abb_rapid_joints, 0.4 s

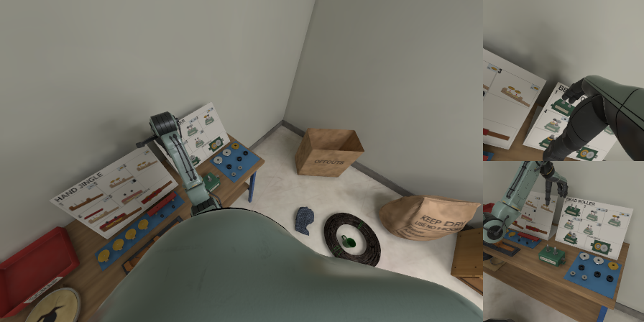R joints -18 29 108 6 -97 -1, 659 233 297, 3 7 -100, 92 39 5, 110, tips 20 -9 148, 30 118 150, 8 122 150, -14 48 80. Torso joints 726. Camera 100 -14 889, 55 -12 -82, -21 -98 0
MoveAbsJ [-17.9,28.7,108.0,5.6,-96.7,-1.4], vmax, fine, tool0;
g_MoveTo 110.0;
Set_thumb [19.7,-8.9,148.5];
Set_index [30.3,118.5,150.2];
Set_middle [8.0,121.8,149.8];
Set_ring [-13.8,47.8,80.3];
Set_torso [726.3];

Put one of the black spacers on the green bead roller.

MoveAbsJ [-8.0,24.0,108.7,11.9,-95.0,-10.6], vmax, fine, tool0;
g_MoveTo 78.4;
Set_thumb [19.8,7.4,148.8];
Set_index [30.3,101.1,150.0];
Set_middle [8.0,104.0,149.8];
Set_ring [-13.8,47.8,80.2];
